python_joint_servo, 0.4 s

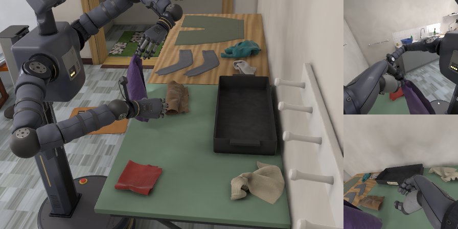R joints 57 71 -63 118 100 -26 46, 504 -146 260, -8 85 -51, 99 10 2, 26, tips 15 27 124, 21 67 125, 4 67 125, -13 67 121, -28 68 109. L joints 121 23 -115 81 2 74 125, 428 -18 413, -53 -21 -82, 11 94 -31, 0, tips 13 -45 124, 22 -52 126, 7 -54 127, -13 -47 122, -27 -49 110. Torso joints 704. Base. Camera 801 -1345 1019, -16 82 -55, 99 15 -6
right.servo_j([0.993, 1.242, -1.095, 2.054, 1.751, -0.458, 0.801])
right.gripper.move(0.026)
right.move_thumb(0.015, 0.027, 0.124)
right.move_index(0.021, 0.067, 0.125)
right.move_middle(0.004, 0.067, 0.125)
right.move_ring(-0.013, 0.067, 0.121)
right.move_little(-0.028, 0.068, 0.109)
left.servo_j([2.110, 0.410, -2.013, 1.409, 0.040, 1.284, 2.175])
left.gripper.move(0.000)
left.move_thumb(0.013, -0.045, 0.124)
left.move_index(0.022, -0.052, 0.126)
left.move_middle(0.007, -0.054, 0.127)
left.move_ring(-0.013, -0.047, 0.122)
left.move_little(-0.027, -0.049, 0.110)
torso.move(0.704)
base.move(0.000, 0.000, 0.000)

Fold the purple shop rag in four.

right.servo_j([0.902, 1.302, -1.006, 1.988, 2.032, -0.494, 0.526])
right.gripper.move(0.038)
right.move_thumb(0.015, 0.020, 0.124)
right.move_index(0.021, 0.073, 0.125)
right.move_middle(0.004, 0.073, 0.125)
right.move_ring(-0.013, 0.074, 0.121)
right.move_little(-0.027, 0.076, 0.109)
left.servo_j([2.107, 0.405, -2.000, 1.403, 0.045, 1.296, 2.164])
left.move_thumb(0.020, -0.081, 0.102)
left.move_index(0.019, -0.028, 0.114)
left.move_middle(0.005, -0.040, 0.120)
